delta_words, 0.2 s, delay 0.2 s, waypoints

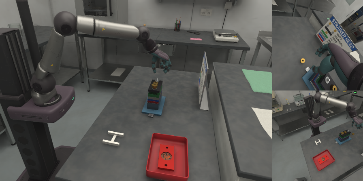R 140 426 992, -1 100 -1, 98 1 20, 44, tips 15 18 124, 23 77 125, 6 76 125, -10 41 66, -21 39 60. Base. Camera 573, 1 49 87, 100 -1 0

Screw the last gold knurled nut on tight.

R right 5 down 85 away 25 ccw 3 close 1t500500500i500500500m500500500r500500500l499500499 B500500500
